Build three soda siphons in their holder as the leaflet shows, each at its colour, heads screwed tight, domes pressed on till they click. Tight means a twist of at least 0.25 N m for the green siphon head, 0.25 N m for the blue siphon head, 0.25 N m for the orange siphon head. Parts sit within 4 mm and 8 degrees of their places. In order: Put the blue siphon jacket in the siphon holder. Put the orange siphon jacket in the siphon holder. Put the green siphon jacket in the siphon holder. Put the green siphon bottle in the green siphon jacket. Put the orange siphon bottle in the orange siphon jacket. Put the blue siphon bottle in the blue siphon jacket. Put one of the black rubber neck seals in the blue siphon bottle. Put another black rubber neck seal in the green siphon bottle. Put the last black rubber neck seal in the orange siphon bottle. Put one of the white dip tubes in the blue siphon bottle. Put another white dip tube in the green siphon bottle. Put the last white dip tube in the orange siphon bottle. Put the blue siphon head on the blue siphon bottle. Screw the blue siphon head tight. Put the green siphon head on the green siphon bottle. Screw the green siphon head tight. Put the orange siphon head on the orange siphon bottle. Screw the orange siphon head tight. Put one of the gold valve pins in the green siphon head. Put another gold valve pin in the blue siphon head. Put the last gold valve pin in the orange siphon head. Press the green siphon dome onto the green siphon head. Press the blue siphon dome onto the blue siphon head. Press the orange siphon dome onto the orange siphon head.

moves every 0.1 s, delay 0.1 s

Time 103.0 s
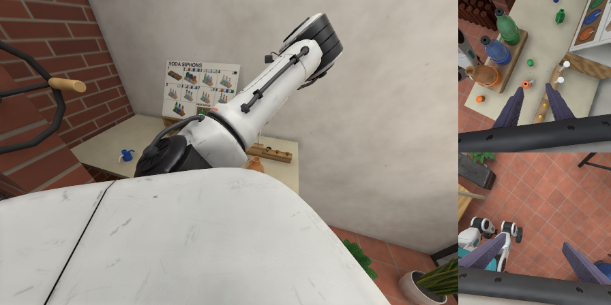C537 R564560152500600500519500402128e516512097 L537573404462593498495500600050e537507334 E579538

L516503523501540504500
L518504523502540504500
L520504524503540504500
L521504525503539503500
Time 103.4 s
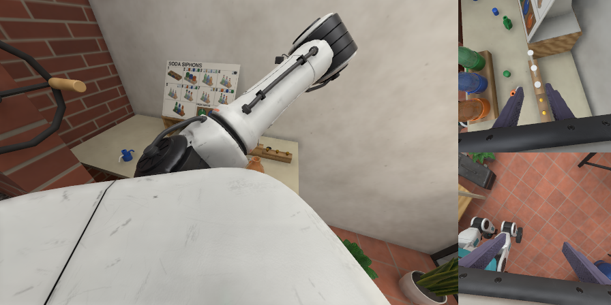C537 R564560152500600500519500402128e516511097 L543575413462590520547500588050e540506330 E579538

L521506525503539503500
L521509524504537502500
L518518519503527501500
L513529513502515500500
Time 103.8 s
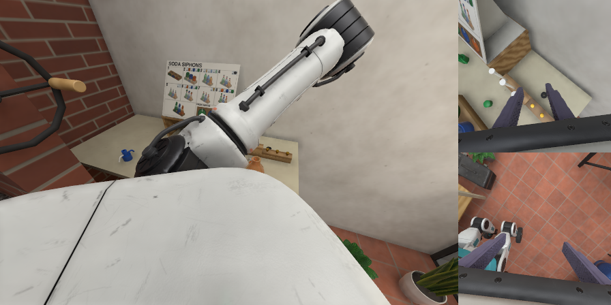C537 R564560152500600500519500402128e516511097 L553579425479587545591500542050e540503327 E579538

L507538508501507500500
L502542503
L500544500
L500545500
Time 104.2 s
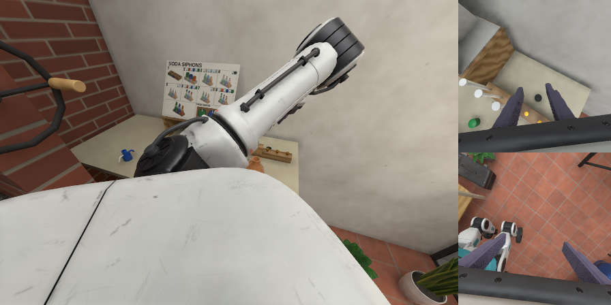C537 R564560152500600500519500402128e516511097 L556593427483586547594501533050e542509330 E579538

L500544500
L500543500
L501535500
L500525500
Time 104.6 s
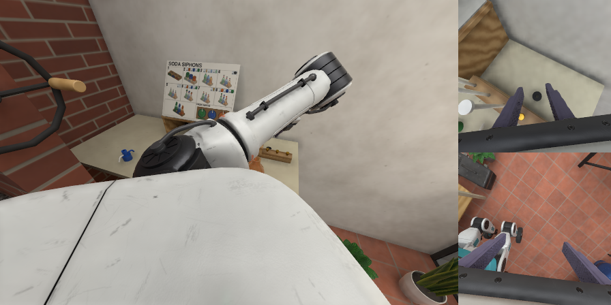C537 R564560152500600500519500402128e516512097 L556613427483586547594500534050e545521332 E579538

L500513500
hold
L500500500
hold
hold
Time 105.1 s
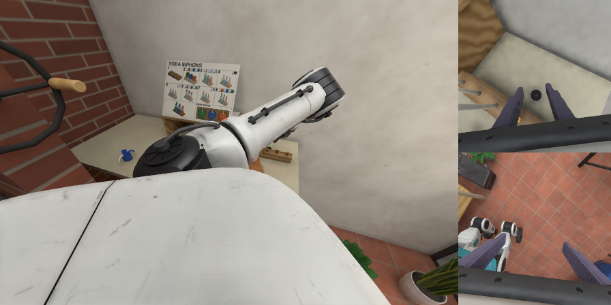C537 R564560152500600500519500402128e516511097 L556620427483586548594500534050e545525333 E579538

L500507500e503509499
L500516500499499500500e504519498
L501520500
L501518499500500500500
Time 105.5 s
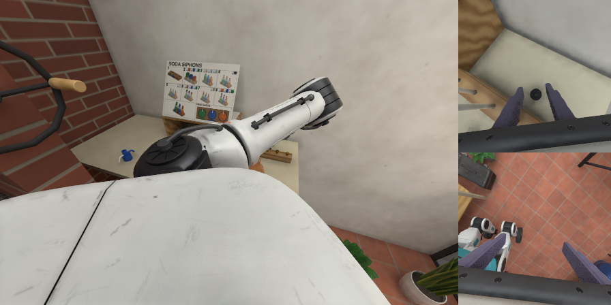C537 R564560152500600500519500402128e516512097 L556625427483587547594500534050e546530333 E579538

L500511500
L500504500
hold
L500500500500500500466
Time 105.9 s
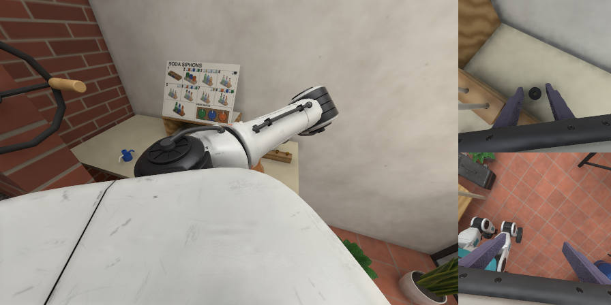C537 R564560152500600500519500402128e516512097 L556629427483587547594500534050e546534334 E579538

hold
hold
hold
hold
hold
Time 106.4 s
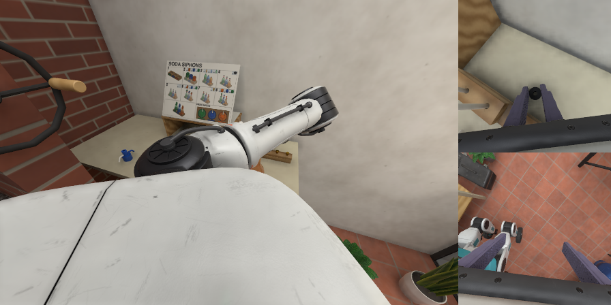C537 R564560152500600500519500402128e516512097 L556629427483587547594500534026e546534334 E579538

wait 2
L500490499500498500500
L499478498500496500500
L495465491500489500500e506482489
L490457482500481500500e509479481
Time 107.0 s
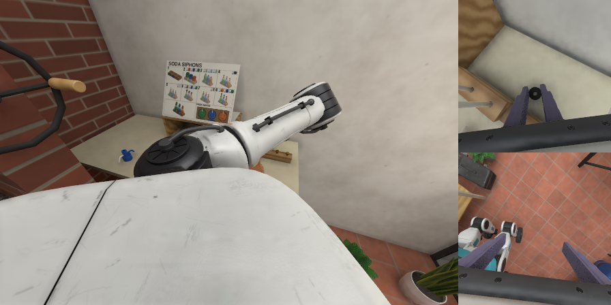C537 R564560152500600500519500402128e516511097 L556624427482587547593500537026e546531333 E579538

L485458469500475500500
L479463458500471501500
L477467452499469501500
L476469449499467501500
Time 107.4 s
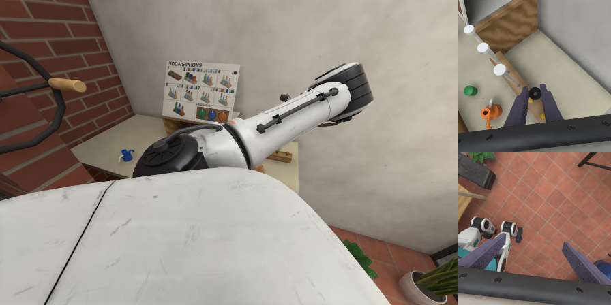C537 R564560152500600500519500402128e516511097 L548604412465587536571499571026e552518319 E579538

L476470448499466501500
L477471448499466501500
L477471447499466501500
L478471447499465501500
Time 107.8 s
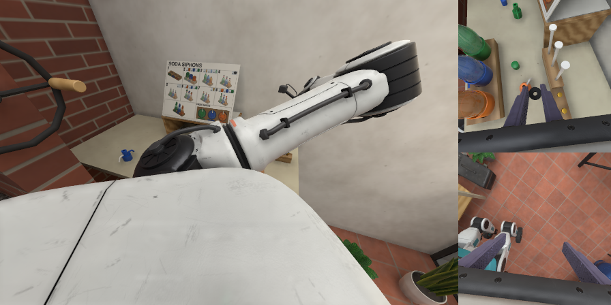C537 R564560152500600500519500402128e516511097 L539593392453587517533499594026e553513311 E579538

L479470447499466500500
L479470448499468500500
L481472449499470501500
L483475452499473501500
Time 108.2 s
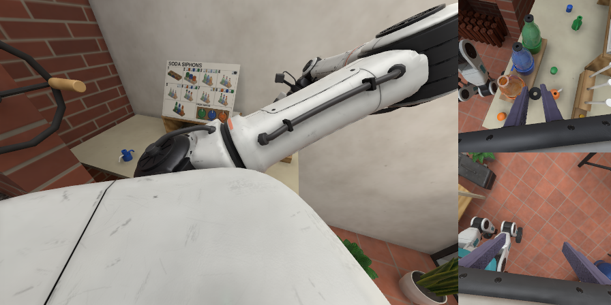C537 R564560152500600500519500402128e516511097 L529578367452587490478499598026e552503299 E579538

L486486462499477501500
L490499472499481501500
L494511484499486501500
L497516493499490500500
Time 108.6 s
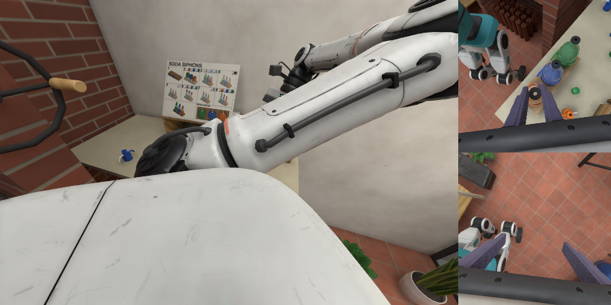C537 R564560152500600500519500402128e516511097 L523574351457587475448500586026e552502295 E579538

L499511497
L500503499500499500500
hold
hold
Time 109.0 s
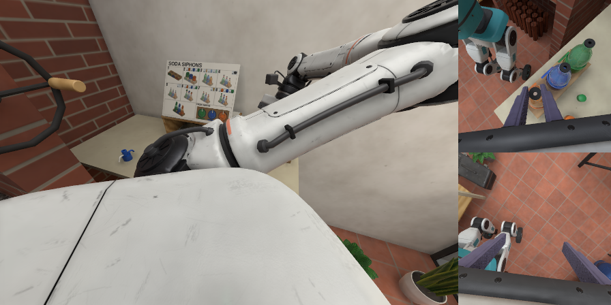C537 R564560152500600500519500402128e516511097 L523578350459587471443500582026e552503296 E579538

L499507501
L498512502e500502505
L498512501
L499509501
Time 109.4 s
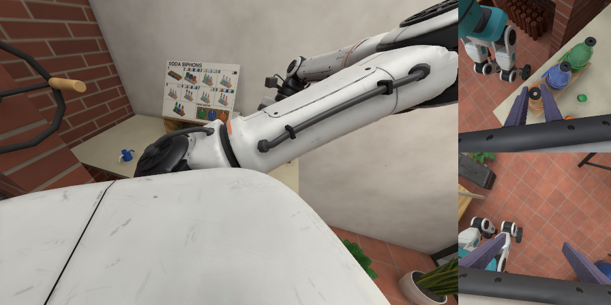C537 R564560152500600500519500402128e516511097 L522580351459586471443500582026e553504297 E579538

L500508500
L500507500
L500505500
hold
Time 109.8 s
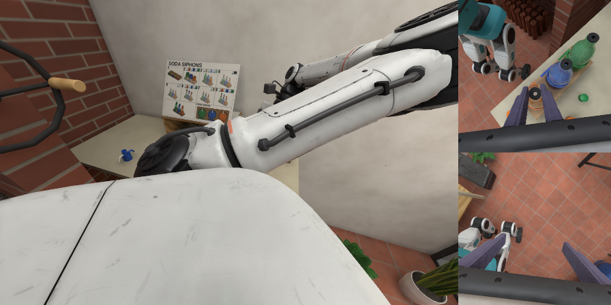C537 R564560152500600500519500402128e516511097 L522584351459587471443500582026e553505298 E579538

hold
L500500501
hold
L500501500
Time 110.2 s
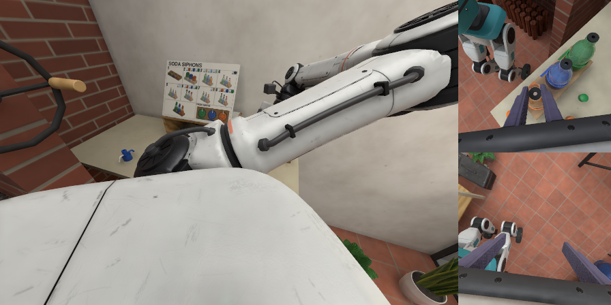C537 R564560152500600500519500402128e516511097 L522583351459587471443500582026e553505298 E579538

hold
L500500500
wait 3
L500500500500500500515
hold
hold
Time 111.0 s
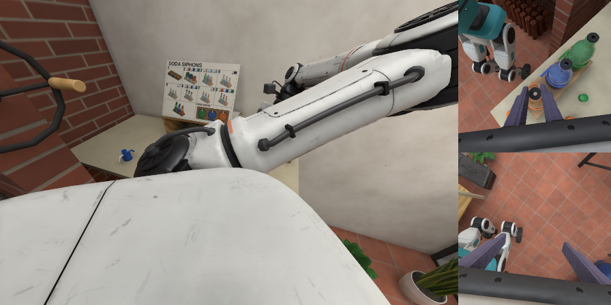C537 R564560152500600500519500402128e516511097 L522583351459587471443500582026e553505298 E579538

hold
hold
L500495500
L500487501
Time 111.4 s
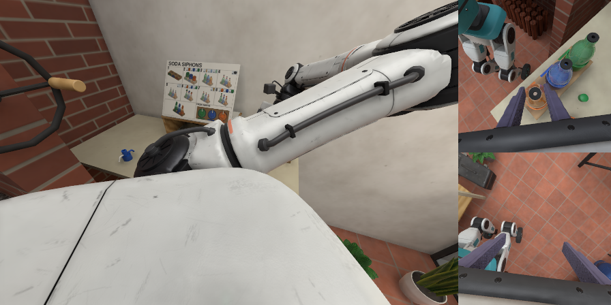C537 R564560152500600500519500402128e516511097 L522583351459587471443500582041e553505298 E579538

L501481508501501498500
L502481518503503495497
L502488532504504493500
L502496546505505492500
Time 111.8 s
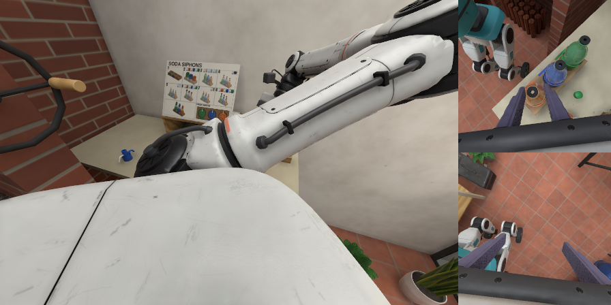C537 R564560152500600500519500402128e516511097 L523576357463589475445501584041e550500302 E579538

L503501556506505491500
L503502559508506489500
L503502560508507488500
L504502560507507487500
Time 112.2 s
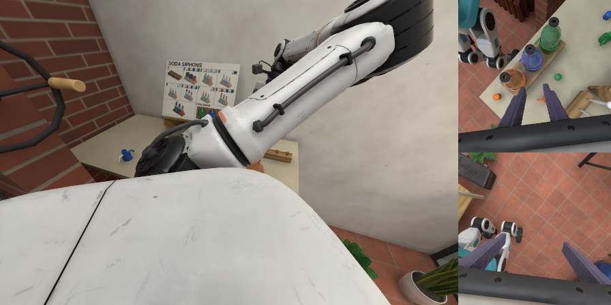C537 R564560152500600500519500402128e516511097 L524576377473595484451501587038e545499314 E579538

L505502561507507487500
L505502560507507488500
L504501555506506490500
L503501547504504492500
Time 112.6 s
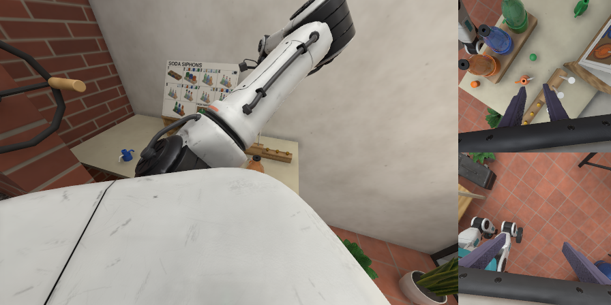C537 R564560152500600500519500402128e516512097 L526576404490599495461501592038e534500333 E579538

L503505533503503494500
L502510519503502495500
L502508508
L501503503
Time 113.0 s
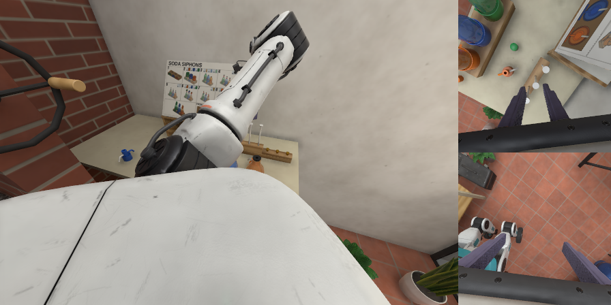C537 R564560152500600500519500402128e516511097 L527579419499600500466500594038e525505345 E579538

L501501501
hold
hold
L500506499
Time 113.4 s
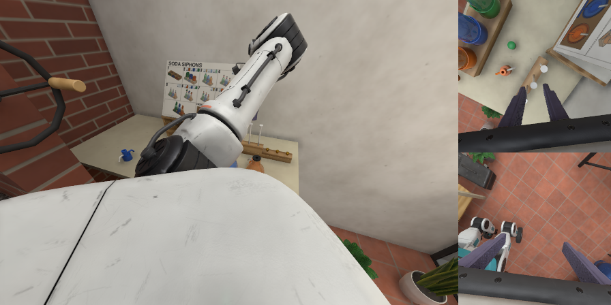C537 R564560152500600500519500402128e516511097 L527579420500600500466500594038e525505345 E579538

L500514498500501499500
L500519498
L500519499
L500513500
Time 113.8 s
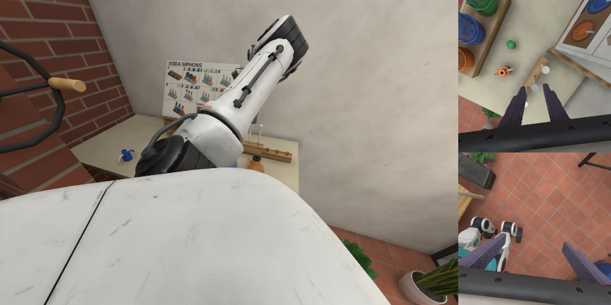C537 R564560152500600500519500402128e516511097 L527586419501600500466500594038e527507345 E579538

L500506500
hold
L500500500500500500469
hold
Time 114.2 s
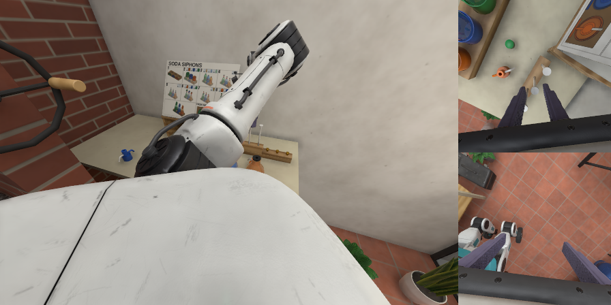C537 R564560152500600500519500402128e516511097 L527588419501600500467500594038e527508345 E579538

hold
hold
hold
hold
hold
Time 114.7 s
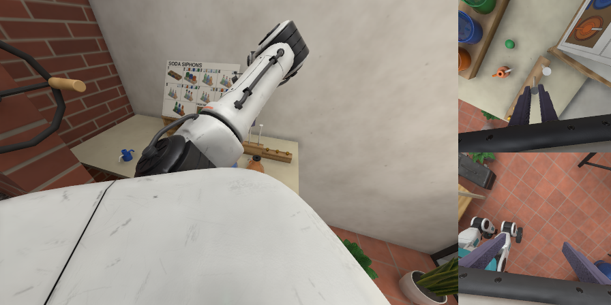C537 R564560152500600500519500402128e516511097 L527588419501600500466500594016e527508345 E579538

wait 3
L500489500
L500477499
L499464498
L497457494e492479492
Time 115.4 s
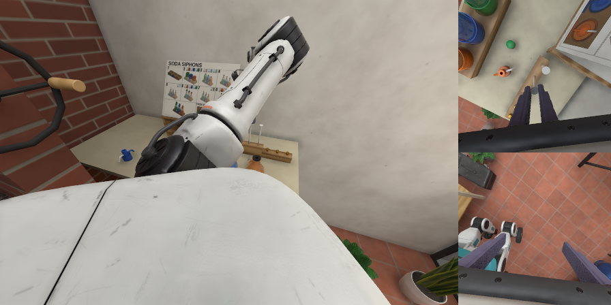C537 R564560152500600500519500402128e516511097 L527583419501600500466500594016e526506344 E579538

L491459481
L484464467
L481466458
L479468454
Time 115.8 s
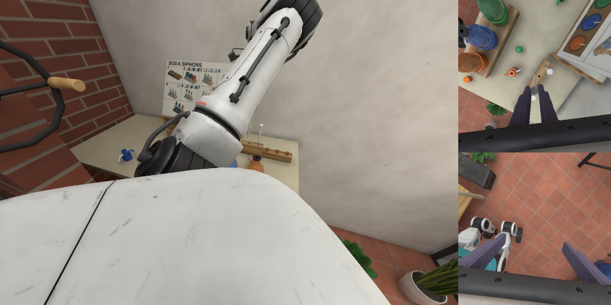C537 R564560152500600500519500402128e516511097 L523565411501600501466500594016e525493335 E579538

L478469452
L478469452
L478469452
L478469453
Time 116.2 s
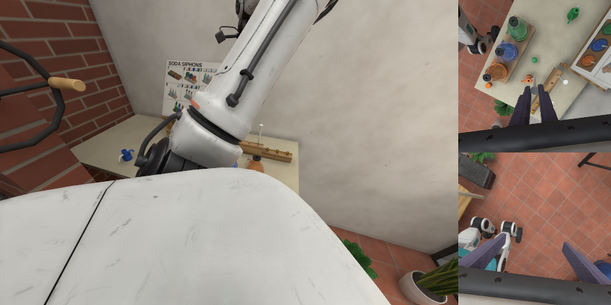C537 R564560152500600500519500402128e516511097 L512549388501600501466499594016e526477311 E579538

L478469453
L479470454
L482474461
L486481470
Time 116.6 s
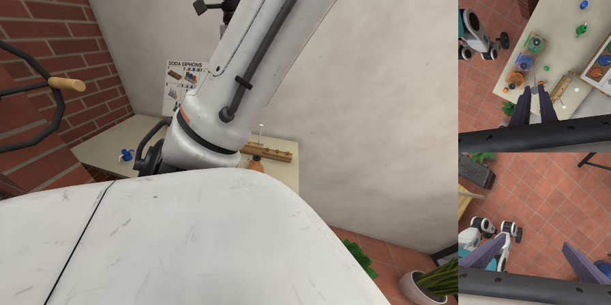C537 R564560152500600500519500402128e516511097 L503536368501600501466499594016e523471294 E579538

L491494481
L495504489
hold
hold
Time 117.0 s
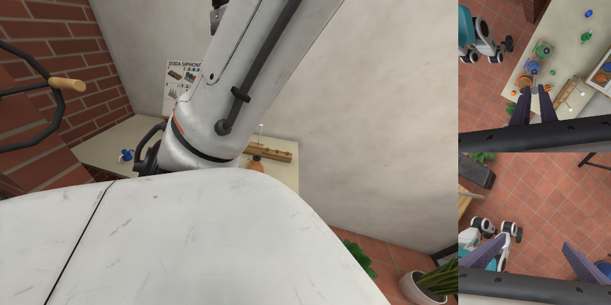C537 R564560152500600500519500402128e516511097 L499534360501600500466500594016e523471289 E579538

hold
L501510500e500499500
L501520501e503501501
L501524501500499501500e505503503
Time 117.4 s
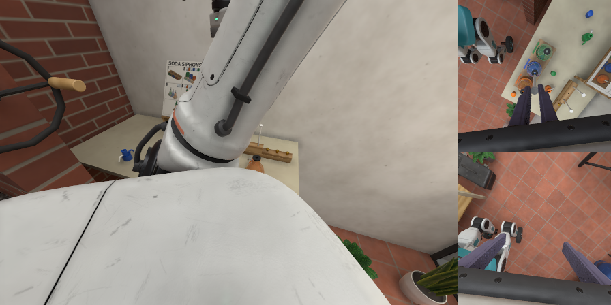C537 R564560152500600500519500402128e516511097 L500536360501600500467500594016e523471289 E579538

L500524501e505504503
L500519500500500500500
L500514500
L500514500
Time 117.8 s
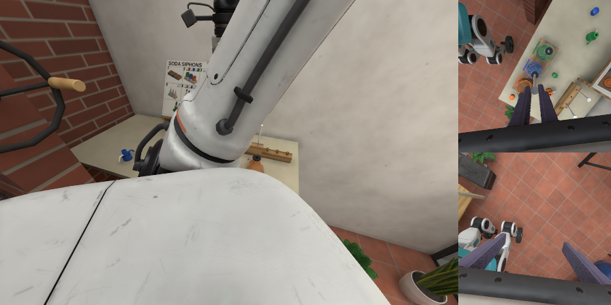C537 R564560152500600500519500402128e516511097 L500546361500600500466500594016e525472290 E579538

L500518500
L500528500
L500538500
L500542500
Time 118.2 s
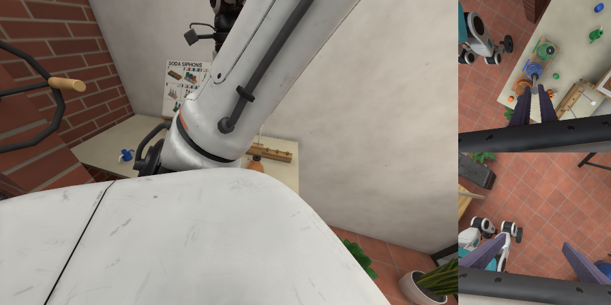C537 R564560152500600500519500402128e516511097 L500555361500600499466500594016e526473292 E579538

L500543500
L500542500
L500540500
L500532500
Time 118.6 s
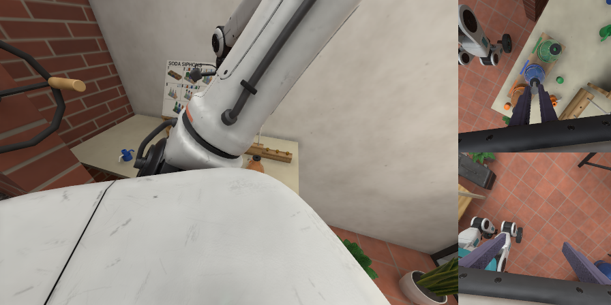C537 R564560152500600500519500402128e516511097 L500576361500600499466501594016e529477301 E579538

L500522500
L500510500
L500503500
hold
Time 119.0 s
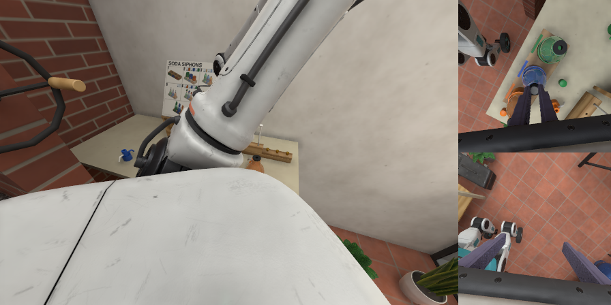C537 R564560152500600500519500402128e516511097 L500584361500600500466500594016e530477304 E579538

hold
L500500500
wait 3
L500500501500500500515
L500500501500500500513
hold
L500501500
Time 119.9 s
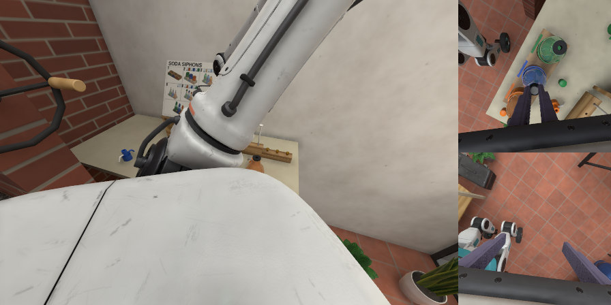C537 R564560152500600500519500402128e516511097 L500584361500600500466500594016e530477304 E579538

hold
hold
L500500500
L500493500
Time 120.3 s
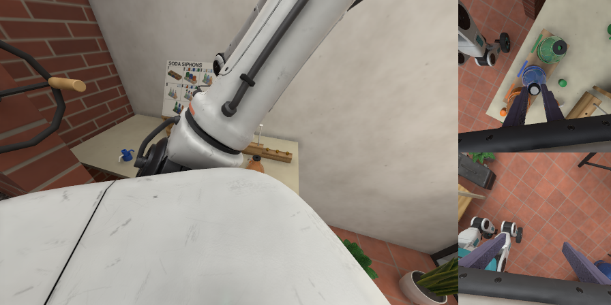C537 R564560152500600500519500402128e516511097 L500584361500600500466500594029e530477304 E579538

L501484501500500500509
L503480508
L504481518
L507488531
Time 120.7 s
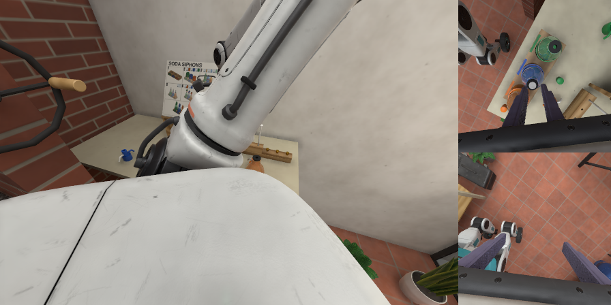C537 R564560152500600500519500402128e516511097 L501576365500600500466500594031e529477303 E579538

L510496544
L512501552
L513503555
L514502555
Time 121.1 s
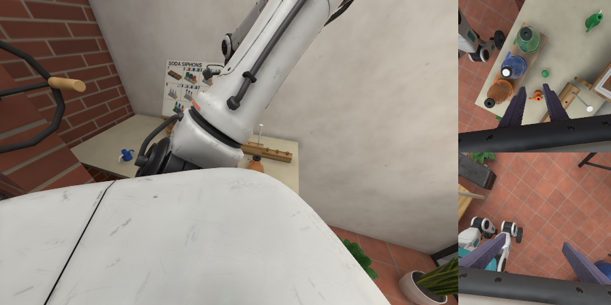C537 R564560152500600500519500402128e516511097 L506575386500600499466501594038e529483319 E579538

L514502555
L514502555
L513502555
L512502550
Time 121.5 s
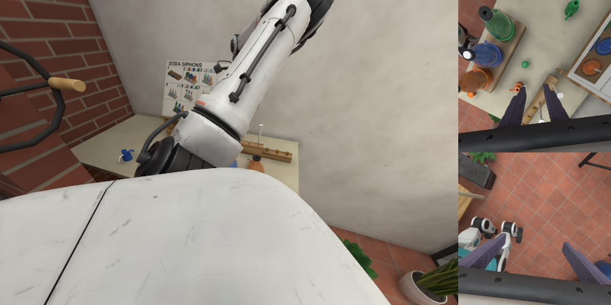C537 R564560152500600500519500402128e516511097 L512576410499600499466501594038e524495338 E579538

L511502542
L507505528
L504510515
L502508506
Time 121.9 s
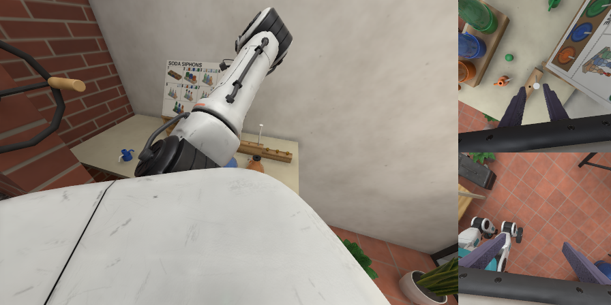C537 R564560152500600500519500402128e516511097 L515578423500600499466501594038e518504349 E579538

L501503502
hold
hold
L500509500
